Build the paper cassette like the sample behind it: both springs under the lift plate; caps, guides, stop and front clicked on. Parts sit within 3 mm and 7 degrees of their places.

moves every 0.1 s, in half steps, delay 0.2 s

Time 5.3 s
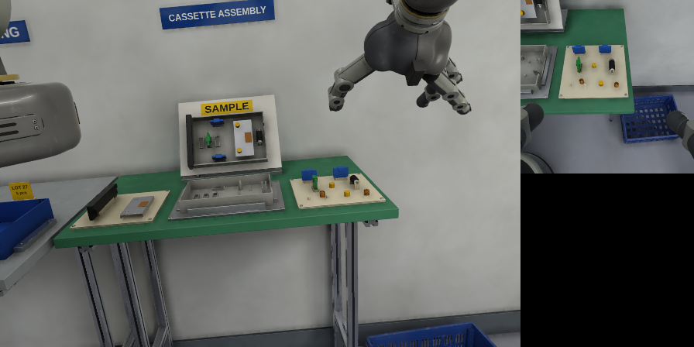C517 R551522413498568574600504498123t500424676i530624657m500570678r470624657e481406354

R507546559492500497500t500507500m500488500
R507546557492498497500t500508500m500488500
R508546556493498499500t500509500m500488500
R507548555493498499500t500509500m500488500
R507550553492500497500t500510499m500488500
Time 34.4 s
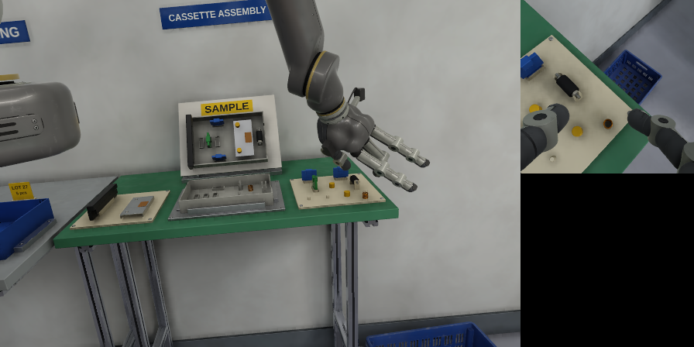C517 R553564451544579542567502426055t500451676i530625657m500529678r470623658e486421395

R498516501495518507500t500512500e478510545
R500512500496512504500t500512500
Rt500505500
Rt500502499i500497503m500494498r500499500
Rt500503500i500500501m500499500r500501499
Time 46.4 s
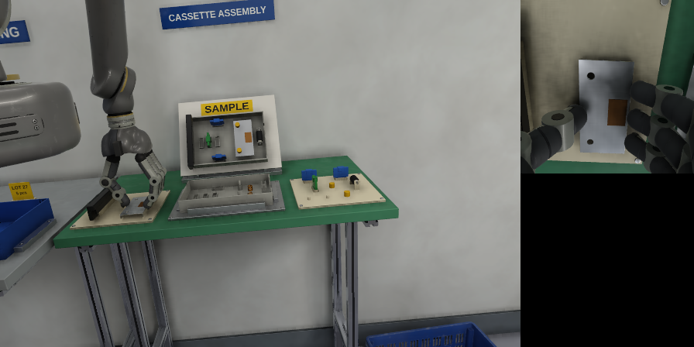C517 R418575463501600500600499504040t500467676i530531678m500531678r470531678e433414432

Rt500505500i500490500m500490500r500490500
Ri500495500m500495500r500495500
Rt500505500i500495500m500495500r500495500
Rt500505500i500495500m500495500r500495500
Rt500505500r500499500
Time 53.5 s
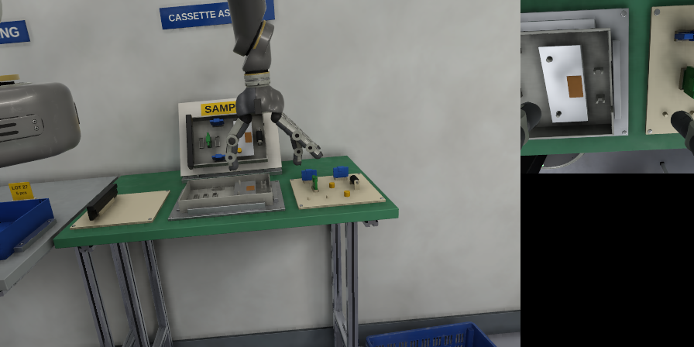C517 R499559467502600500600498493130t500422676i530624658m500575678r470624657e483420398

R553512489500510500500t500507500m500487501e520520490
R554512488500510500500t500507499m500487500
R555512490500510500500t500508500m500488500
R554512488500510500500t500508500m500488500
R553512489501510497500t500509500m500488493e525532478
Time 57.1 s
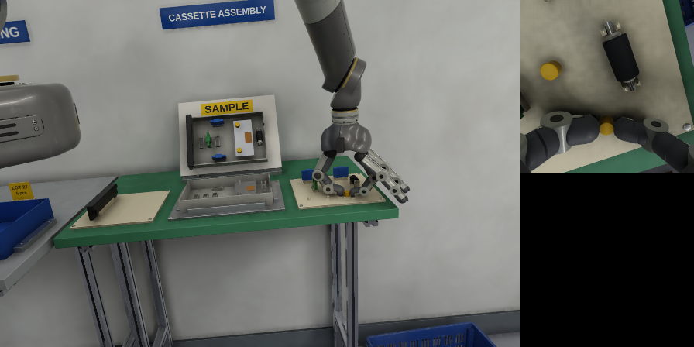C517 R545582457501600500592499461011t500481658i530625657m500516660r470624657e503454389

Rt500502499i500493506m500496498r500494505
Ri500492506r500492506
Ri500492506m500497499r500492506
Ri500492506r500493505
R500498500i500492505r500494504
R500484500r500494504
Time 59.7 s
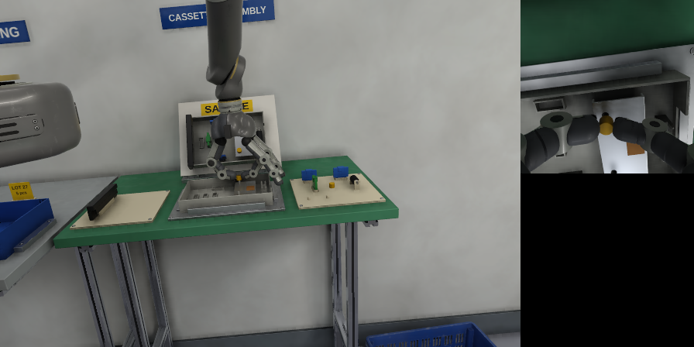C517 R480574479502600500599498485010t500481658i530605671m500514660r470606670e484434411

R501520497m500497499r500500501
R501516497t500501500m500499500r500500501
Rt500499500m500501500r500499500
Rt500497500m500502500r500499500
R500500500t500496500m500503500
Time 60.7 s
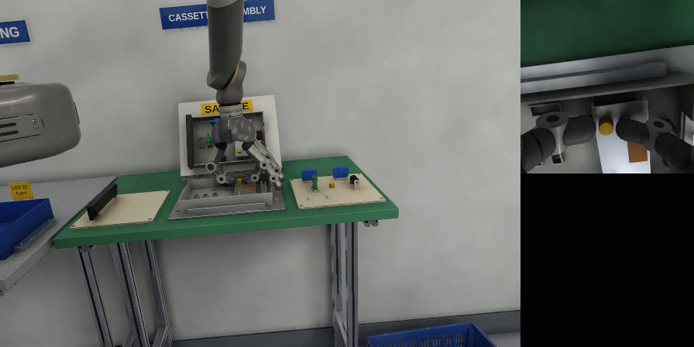C517 R480577479502600500599498485018t500478658i530606670m500518660r470606670e485436412

Ri500506495r500508494
Ri500505496r500506496
Ri500504497r500505496
R500498500i500504496
R500488500
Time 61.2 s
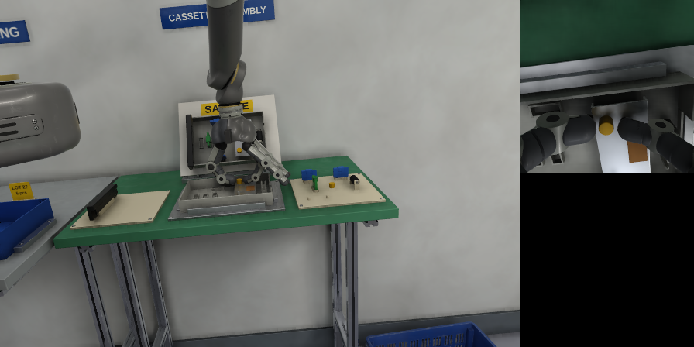C517 R480577479502600500599498485019t500478658i530620661m500520660r470622659e485436412

R500476500r500503497
R500482500
R498494501
Rr500505496
R500500500t500504500m500496500r500503497
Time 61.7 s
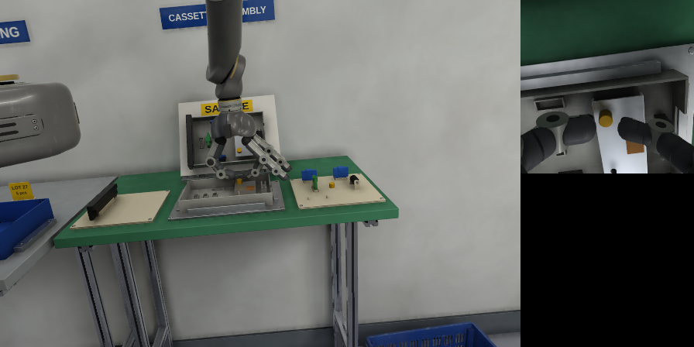C517 R480574479502600500599498485019t500478658i530624657m500520660r470621660e484433411

Rt500505500m500495500
Rm500495500
Rt500504500m500495500
Rt500503500m500497500
Rt500500499m500497499
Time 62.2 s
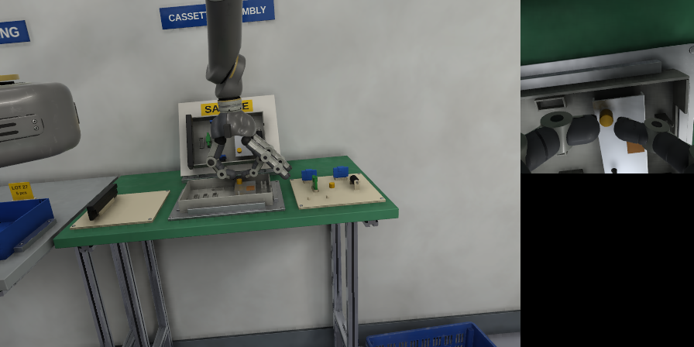C517 R480574479502600500599498485012t500481658i530624657m500516660r470624657e484433411

Rt500505497i500495504m500490495r500495505
Rt500501500i500500501m500497499r500500501
Rt500505498i500496504m500492496r500495504
R500506500t500500502i500503498m500505503r500502498
R500512500
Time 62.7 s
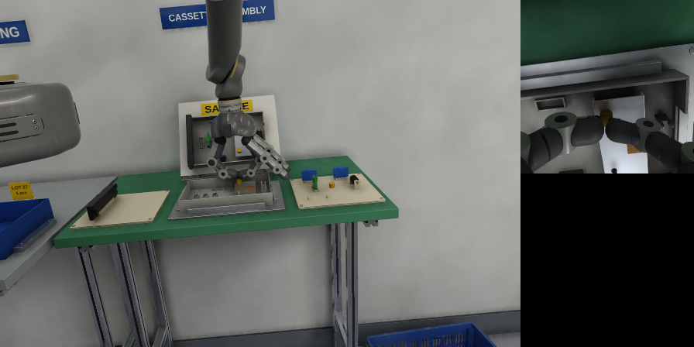C517 R480574479502600500599498485000t500485656i530622659m500508657r470623659e484433411

R500514500
R502518499t500498502
R502524499m500504503
R501526497t500497503
R501526497t500496504
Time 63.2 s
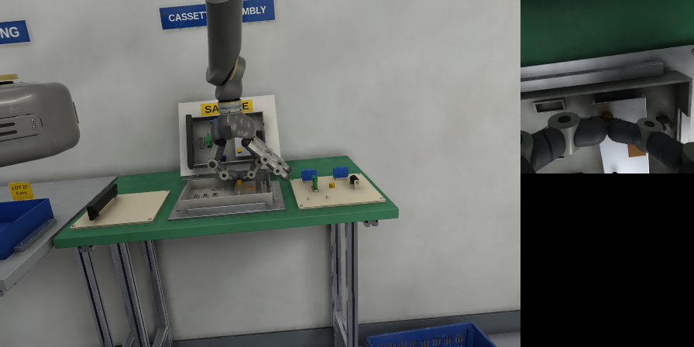C517 R480575479502600500599498485000t500488655i530624657m500510658r470624657e485435411

R501522497t500499502i500499501m500499501r500498502
R501512497t500502501i500495504m500494499r500493506
R501502497t500506499i500492507m500488496
R501494497i500492507m500487494r500492506
R499488498i500492506m500490496r500492506
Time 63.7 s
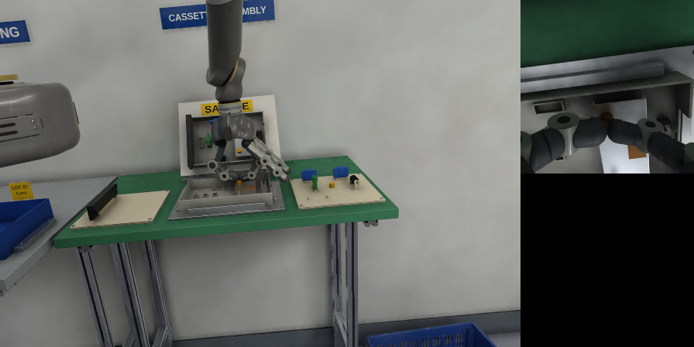C517 R480575479502600500599498485000t500488654i530621660m500509656r470621660e485435412

R500488500t500503499i500492506m500495498r500492506
Rt500497503i500508493m500506504r500510492
Rm500506503
Rt500497502i500510492r500511491
Ri500506495
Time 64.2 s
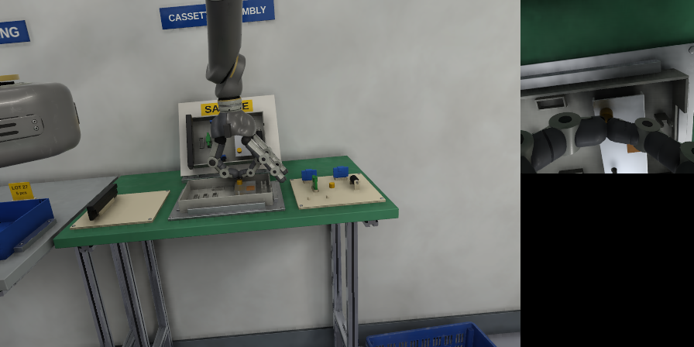C517 R480573479502600500599498485000t500488656i530616664m500509659r470618663e484433411

hold
R502488499500502500500i500501499
R508470498500504500500t500498500m500502500
R525468496500514500500t500490500m500510500
R547480496500528500500
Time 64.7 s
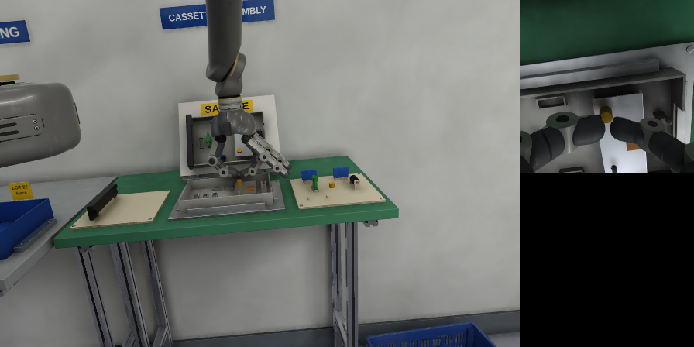C517 R480571479502600500599498484004t500486658i530625657m500513660r470624657e484433410

R560490494500536500500
R563494492500538500500t500496500
R563496492500536500500
R563498492500536500500
R564500494500538500500
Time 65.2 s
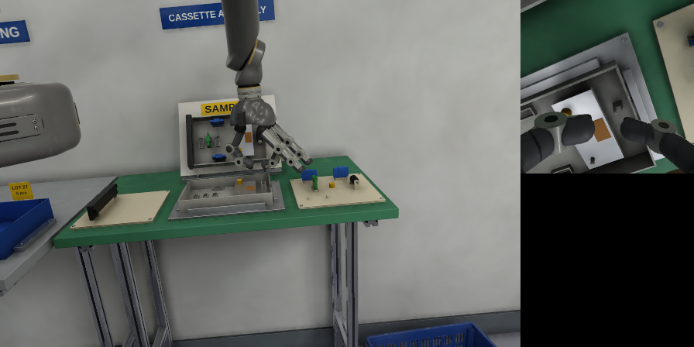C517 R494567478502600499590498457023t500476657i530625657m500522660r470624657e486430406

R563500495500538500500e520520486
R562500493500536500500e524526481
R563500492500536500500e526528480
R563500492499536498500e522528482
R563502492499536498500e524534481
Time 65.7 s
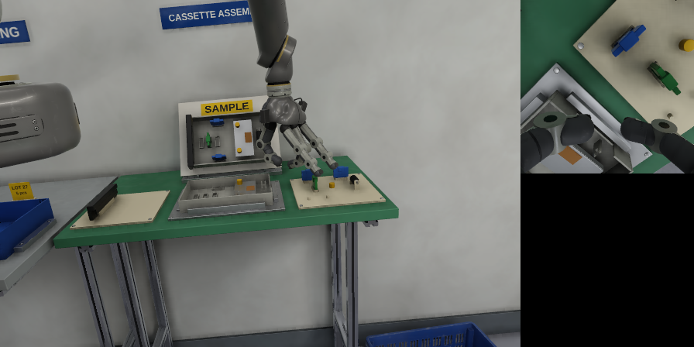C517 R512567476501600499569499428023t500476658i530625657m500522660r470624657e490435403

R563504495502538499500e523534484
R563506492502538499500e521534485
R562508493500536500500e519540488
R560512494500534500500e520548490
R549518495499528498500e514542493
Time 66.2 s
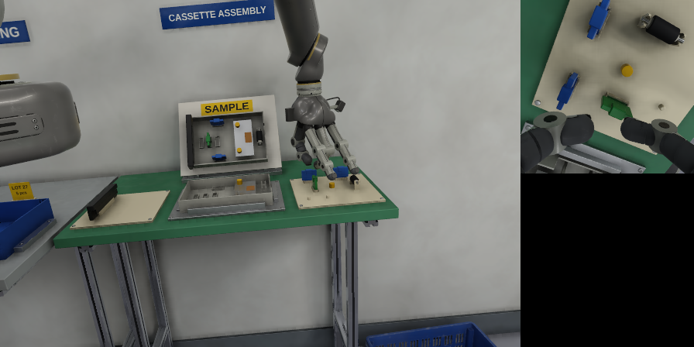C517 R529568474500600498539498408024t500476658i530625657m500522660r470624657e497444398

R534524496499520498500
R517518498502510499500
R504508500502504499500
R502500499
hold
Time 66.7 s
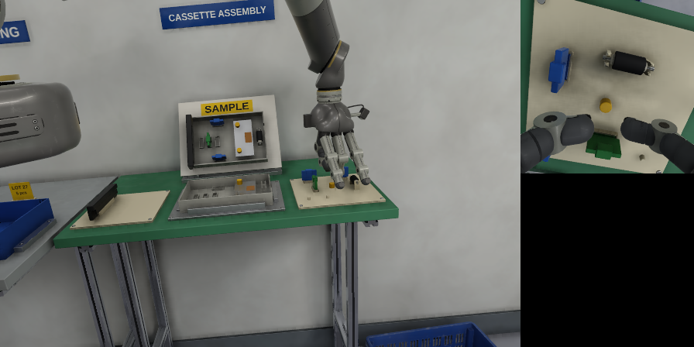C517 R539573473500600498520498402024t500476658i530625657m500523660r470624657e500455397

hold
R500516500
R500538500
R498546501
R498540501
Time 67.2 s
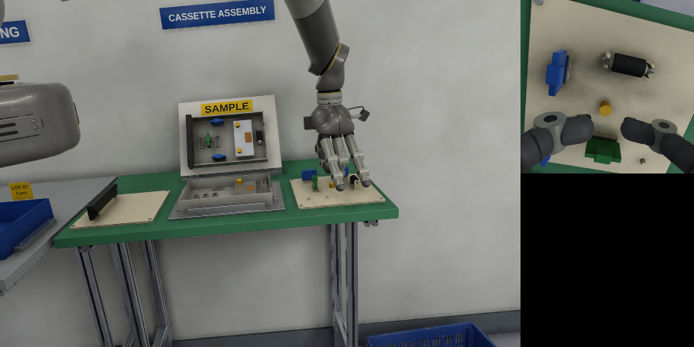C517 R539575473500600498520498402024t500476658i530625657m500523660r470624657e500455397

R499524498
hold
hold
Rt500503500m500498500
Rt500506500m500495500
hold
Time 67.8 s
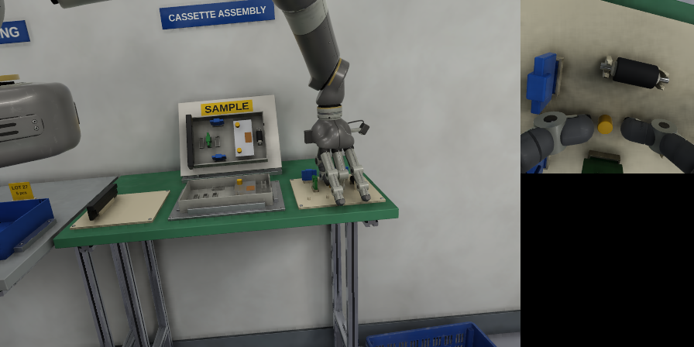C517 R539582473500600498520498402023t500476657i530625657m500522660r470624657e501461399

Rm500495500
Rt500503500m500495500
hold
Rt500499500i500499500m500499499
Rt500500499i500496504m500497498r500497503
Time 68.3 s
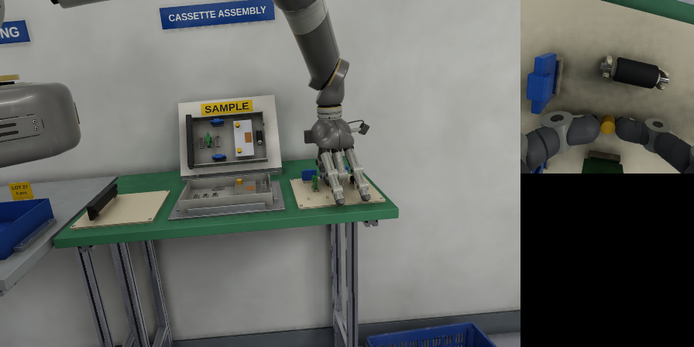C517 R539582473500600498520498402013t500481658i530625657m500517660r470624657e501461399

Ri500493506r500494505
Rt500502499i500492506m500496499r500492506
Ri500492506r500493505
Ri500492506r500492506
Rt500503499i500492505r500492505
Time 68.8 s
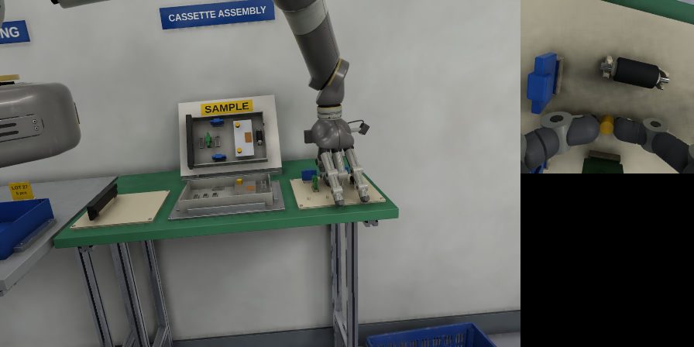C517 R539582473500600498520498402011t500481657i530618662m500515660r470619662e501461399

Ri500492505r500492505
R499490503i500492505r500494504
R499476503
R487456497500494500500i500494504m500496498r500497502
R471440492500486500500
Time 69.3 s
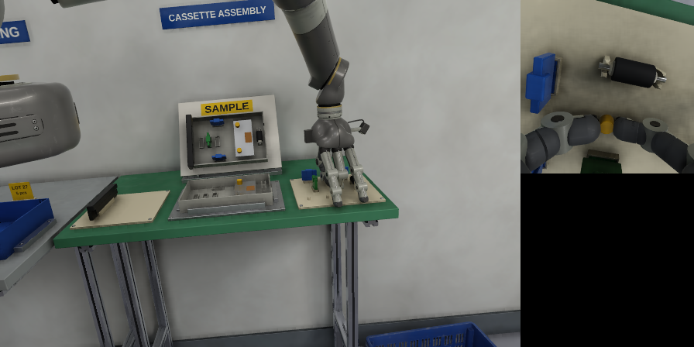C517 R539581472500600498520498402010t500482657i530612667m500515660r470609669e501460399

R455448487500476500500
R441472485500468500500
R435490486499466503500
R434496484499466503500
R431500483500466500500
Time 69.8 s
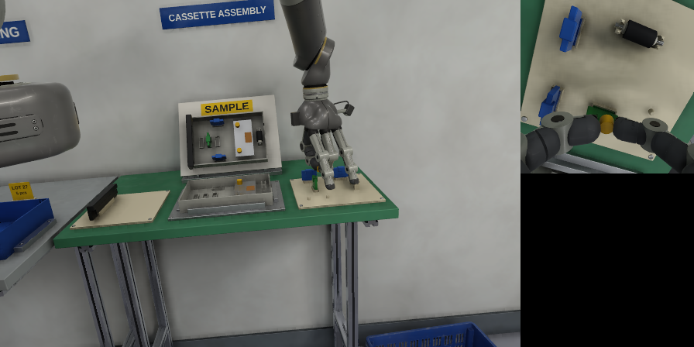C517 R529570471502600499537498407010t500482657i530606670m500515660r470605671e500447393

R433500482500464500500
R434500484499466503500
R434500484499466503500
R431500483498466501500
R431500483500466500500
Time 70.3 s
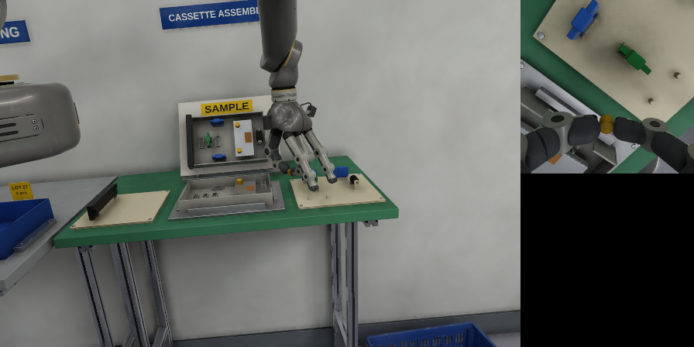C517 R513569467502600499563498422010t500482657i530606671m500515660r470605671e499440389

R434500484500466500500
R434500484498466501500
R435502486499466503500
R436508485501466502500
R451516487500474500500
